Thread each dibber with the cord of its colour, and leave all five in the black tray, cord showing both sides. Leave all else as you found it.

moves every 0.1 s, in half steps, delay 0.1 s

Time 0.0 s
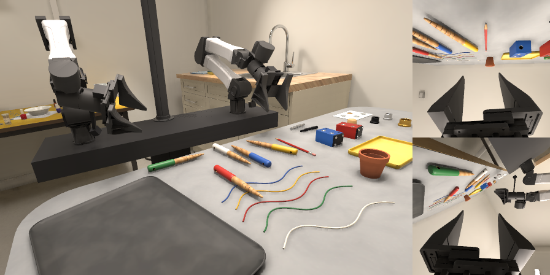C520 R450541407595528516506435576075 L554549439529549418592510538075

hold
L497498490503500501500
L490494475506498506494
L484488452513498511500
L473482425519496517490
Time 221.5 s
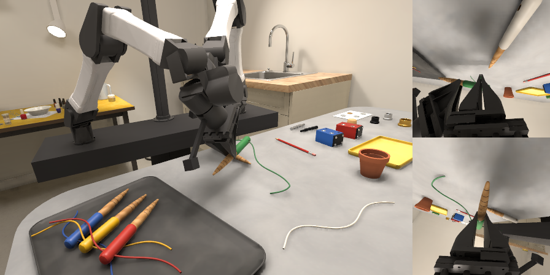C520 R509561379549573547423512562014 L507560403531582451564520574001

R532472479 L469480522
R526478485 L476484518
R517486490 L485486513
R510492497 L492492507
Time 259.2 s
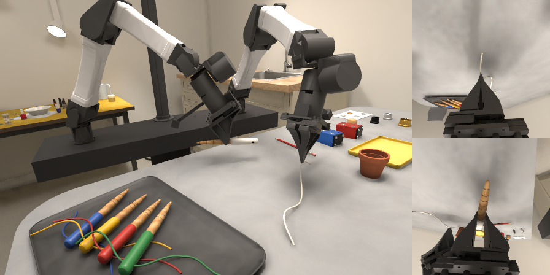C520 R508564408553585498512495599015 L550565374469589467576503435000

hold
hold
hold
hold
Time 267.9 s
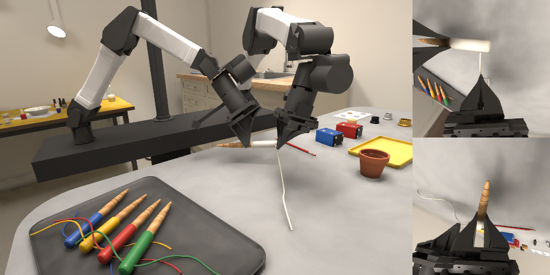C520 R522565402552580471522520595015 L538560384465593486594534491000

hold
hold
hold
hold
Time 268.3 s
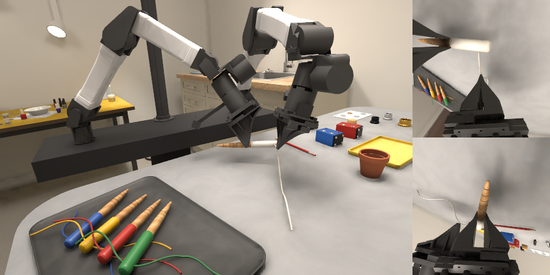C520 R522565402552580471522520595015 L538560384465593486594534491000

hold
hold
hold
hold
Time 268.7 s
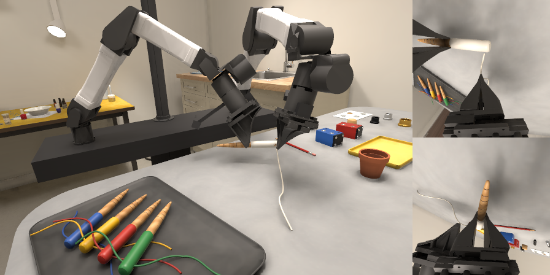C520 R522565402552580471522520595015 L538560384465593486594534491000

hold
hold
hold
hold
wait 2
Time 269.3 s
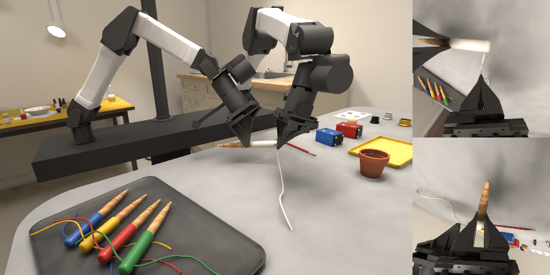C520 R522565402552580471522520595015 L538560384465593486594534491000

R505502501
R508502502
R507500500500500500500
hold
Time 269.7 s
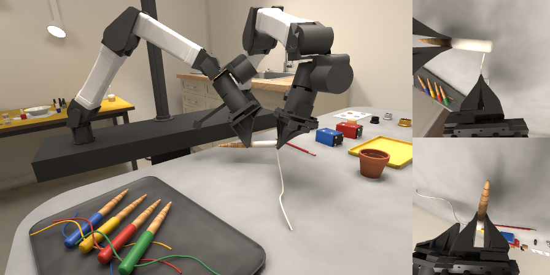C520 R523565402552580471522520595015 L538560384465593486594534491000

hold
hold
hold
hold
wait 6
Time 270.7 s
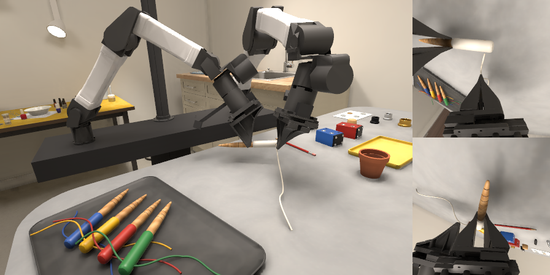C520 R523565402552580471522520595015 L538560384465593486594534491000

hold
hold
hold
hold
hold
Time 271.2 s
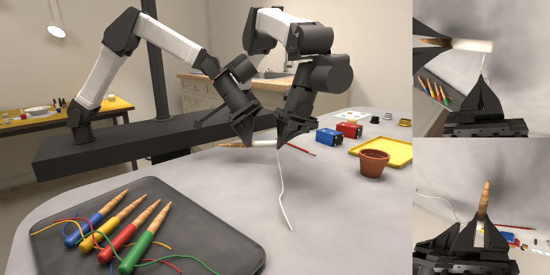C520 R523565402552580471522520595015 L538560384465593486594534491000

hold
hold
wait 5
R499504498
R500504496500500500500
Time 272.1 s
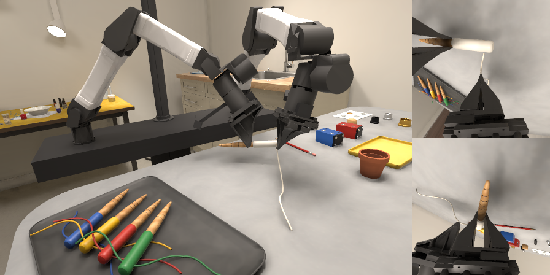C520 R523565402552580471522520595015 L538560384465593486594534491000

R500502496
R501500495
R501498495
hold
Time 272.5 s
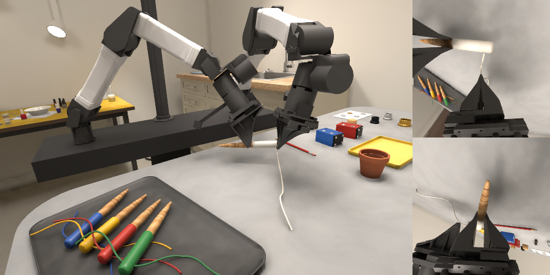C520 R523565401552580471523520595015 L538560384465593486594534491000

R501498497
R500498496
R499500494500498500500
R499500494
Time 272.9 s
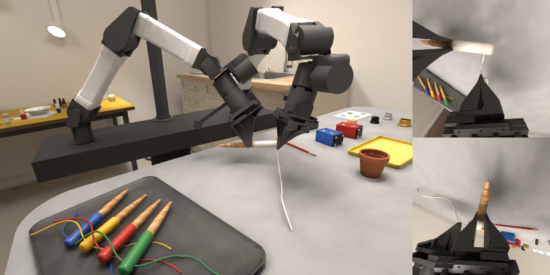C520 R523565401552580471523520595015 L538560384465593486594534491000

R495496491
R493492488
R492490482
R493488476
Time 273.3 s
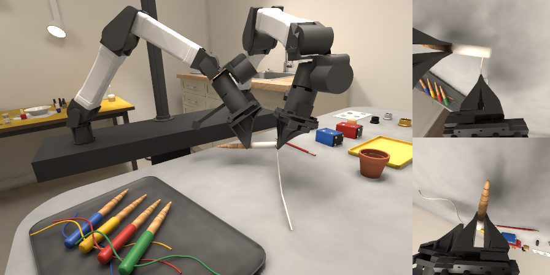C520 R522565399552581471522520595015 L538560384465593486594534491000

R494490473
R496490472
R495492471
R496494472
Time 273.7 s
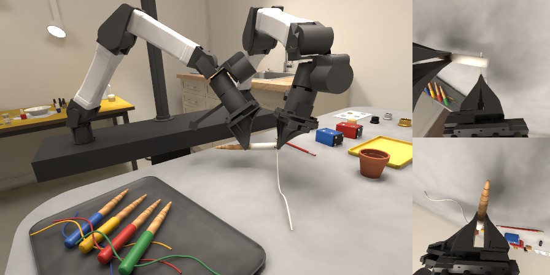C520 R520563394552581471522520595015 L538560384465593486594534491000

R498496480
hold
R500496496499500498500
hold
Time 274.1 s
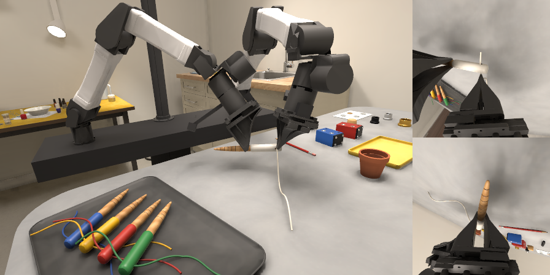C520 R520563391552580471522520595015 L538560384465593486594534491000

hold
hold
L498500501501498502509
hold
L497500502
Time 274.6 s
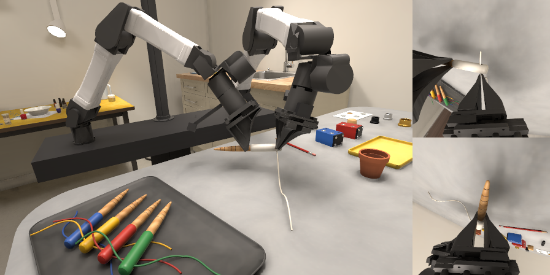C520 R520563391552580471522520595015 L538560384465593486594534492008

L497490502
L498480504500500500503
L499472505494500501500
L499474510484500505506
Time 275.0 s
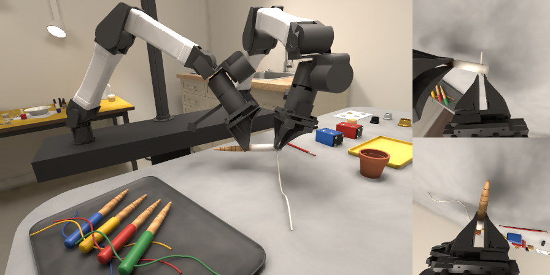C520 R520563391552580471522520595015 L538558384465593486594534492011

L498482517474500508500
L500494521466500508506
L502498524461500509500
L501500525461502509503
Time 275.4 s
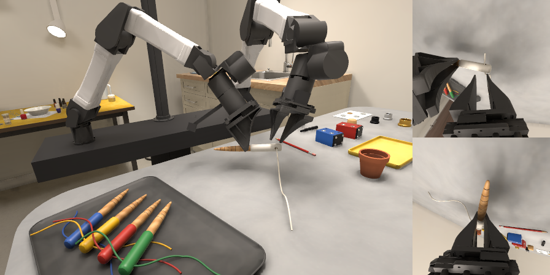C520 R520563391552580471522520595015 L538555387462589474592536488023

L501500525461502509500
L501500525461502509500
L500498523466502508500
L499498519471502505500
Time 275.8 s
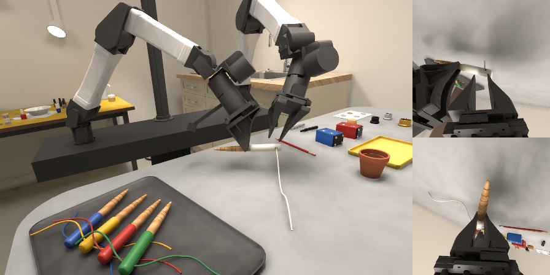C520 R520563391552580471522520595015 L538556392457578454590537478026

L499498510481502504500
hold
L500498500
hold
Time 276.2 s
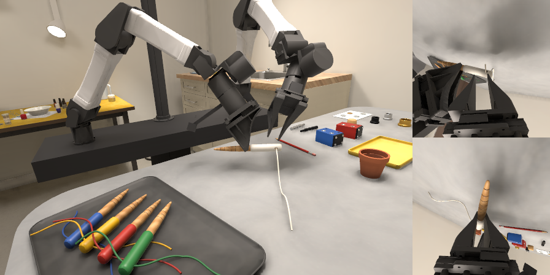C520 R520563391552580471522520595015 L538556394455570445589536473026

hold
L503504498
L507512496
L506522494
L503528494
L497526495
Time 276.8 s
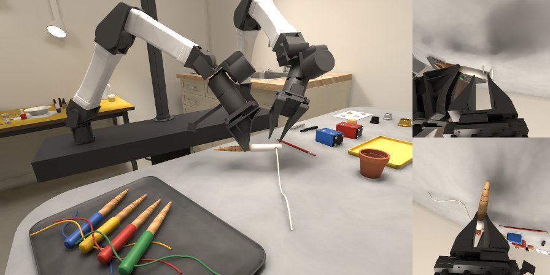C520 R520563391552580471522520595015 L539558394455570444589536473026

L494520497
L495512499
hold
hold
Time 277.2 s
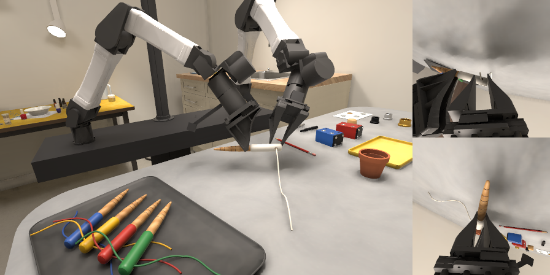C520 R520563391552580471522520595015 L539561394455570444589536473026

L499502498500498500474
hold
hold
L500502500500500500500
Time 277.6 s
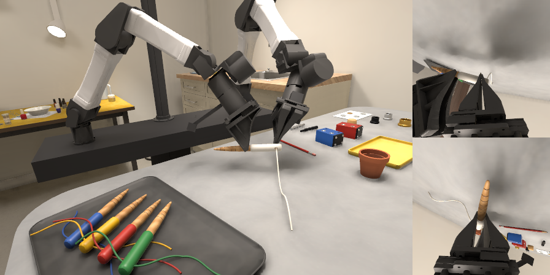C520 R520563391552580471522520595015 L538561393455569444589536473000

hold
hold
hold
hold
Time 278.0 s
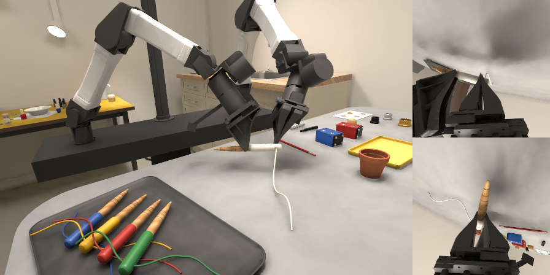C520 R520563391552580471522520595015 L539562394455570444589536473000

R500492496 L502500503
R500488488 L503498510
R497478479 L501490518
R497468471 L503484526
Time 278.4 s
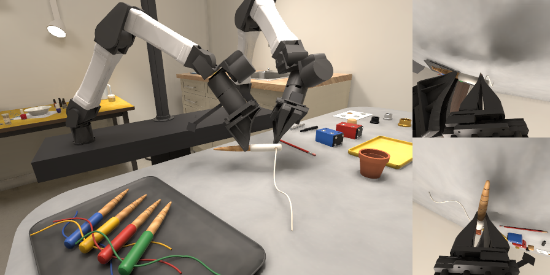C520 R519563390552580471522520595015 L539562394455570444589536473000

R497464467 L505482532
R497462467 L506482534
R494462469 L505482532
R494464469 L504482530
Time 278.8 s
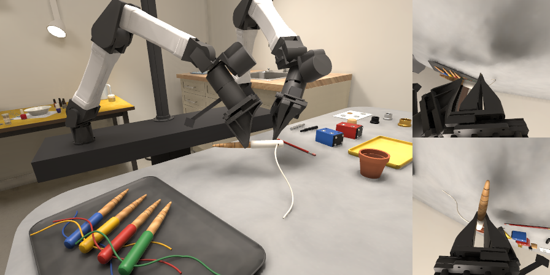C520 R519558385552580471523520595015 L540559399455570444589536473000

R495472475 L503486526
R496480481 L502488520
R498486489
hold
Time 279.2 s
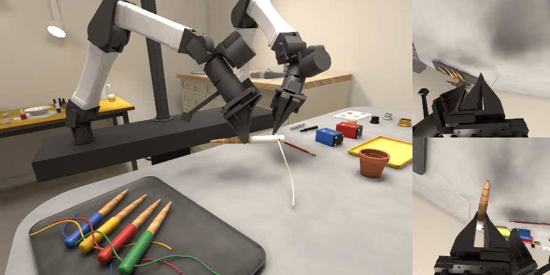C520 R518553380552580471523520595015 L541556404455570444590536473000

hold
hold
hold
hold
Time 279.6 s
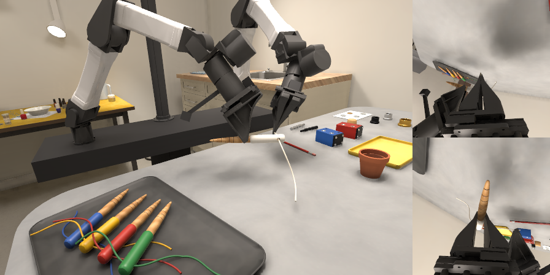C520 R518552380552580471523520595015 L541556404456570444590536473000

hold
hold
hold
L497498502498502501520
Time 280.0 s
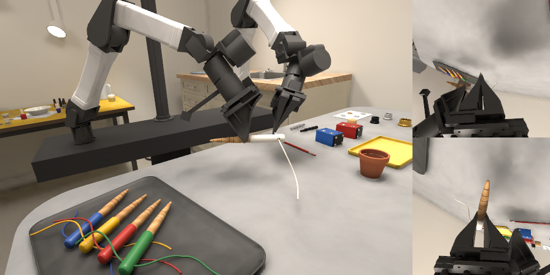C520 R518552380552580471523520595015 L541556404456570444590536473000

hold
hold
hold
hold
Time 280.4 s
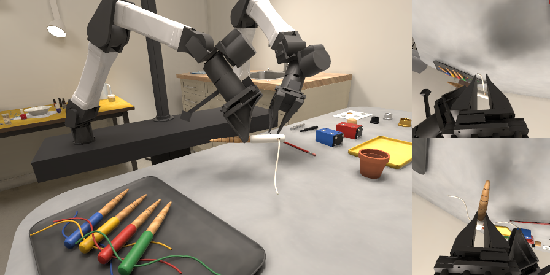C520 R518552380552580471523520595015 L541556404455570444589536473020

hold
hold
hold
hold
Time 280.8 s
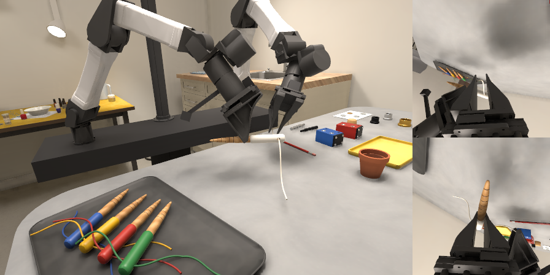C520 R518552380552580471523520595015 L541556404455570444589536473020

hold
hold
hold
hold
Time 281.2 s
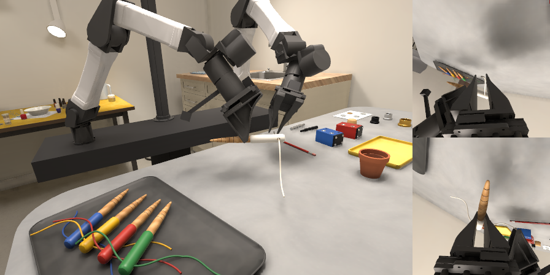C520 R518552380552580471523520595015 L541556404455570444589536473020

hold
hold
hold
hold
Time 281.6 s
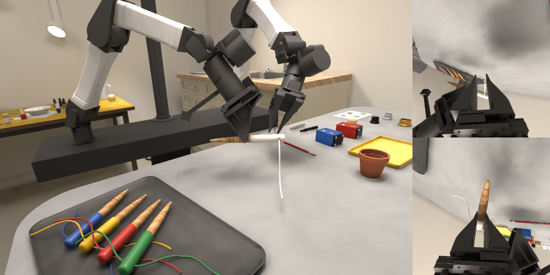C520 R518552380552580471523520595015 L541556404455570444589536473020

hold
hold
hold
hold
